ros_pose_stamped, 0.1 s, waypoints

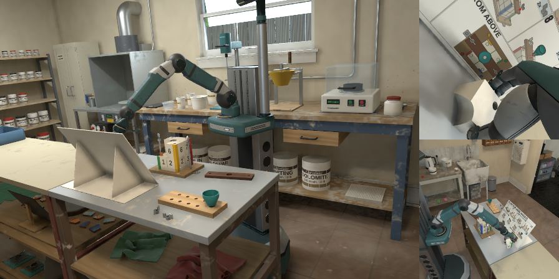R 699 -124 878, -4 -31 -95, 96 24 -12, 55, tips 15 12 124, 24 82 126, 7 82 126. Base. Camera 1182 1421 1346, -55 -79 -26, -81 59 -8
pose: {position: {x: 0.6994, y: -0.1243, z: 0.8783}, orientation: {x: 0.603, y: 0.782, z: -0.136, w: 0.078}}
gripper: {position: 0.0549}
thumb: {thumb_x: 0.0146, thumb_y: 0.0118, thumb_z: 0.1245}
index: {index_x: 0.0241, index_y: 0.0819, index_z: 0.1256}
middle: {middle_x: 0.0065, middle_y: 0.0815, middle_z: 0.1255}
base: {forward: 0.0000, left: 0.0000, turn_left: 0.000}

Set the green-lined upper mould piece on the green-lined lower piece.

pose: {position: {x: 0.6993, y: -0.1246, z: 0.8778}, orientation: {x: 0.639, y: 0.758, z: -0.118, w: 0.049}}
gripper: {position: 0.0401}
thumb: {thumb_x: 0.0150, thumb_y: 0.0170, thumb_z: 0.1243}
index: {index_x: 0.0239, index_y: 0.0794, index_z: 0.1255}
middle: {middle_x: 0.0064, middle_y: 0.0782, middle_z: 0.1251}
